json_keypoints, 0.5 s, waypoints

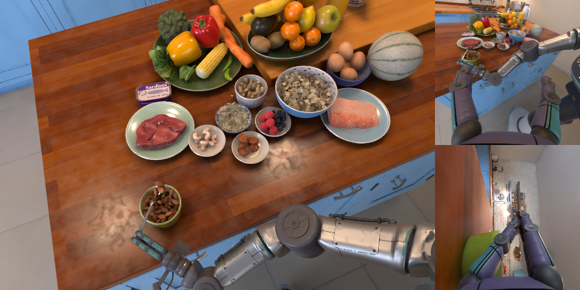R 531 -59 63, 98 -15 15, -13 17 98, 0, tips 0 11 96, 8 17 104, -8 17 104. L 308 108 244, 13 -95 -30, -99 -15 5, 83, tips 0 50 96, 8 -49 97, -8 -49 97. Camera 299 4 721, 23 -44 -87, -92 -39 -4
{"right": {"points": [413.9, -41.0, 44.6, 532.4, -60.2, 53.4, 529.8, -56.8, 72.9], "thumb": [0.0, 11.0, 96.2], "index": [7.6, 17.2, 103.9], "middle": [-7.6, 16.8, 104.0]}, "left": {"points": [292.9, 221.8, 279.6, 257.4, 100.6, 246.2, 359.3, 116.1, 241.2], "thumb": [0.0, 50.0, 96.0], "index": [7.6, -49.4, 96.7], "middle": [-7.6, -49.4, 96.7]}}

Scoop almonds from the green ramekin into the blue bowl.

{"right": {"points": [411.3, -49.7, 46.9, 529.4, -68.8, 60.5, 526.0, -65.5, 79.9], "thumb": [1.0, 42.0, 62.2], "index": [6.6, -21.3, 88.0], "middle": [-8.6, -21.7, 88.0]}}
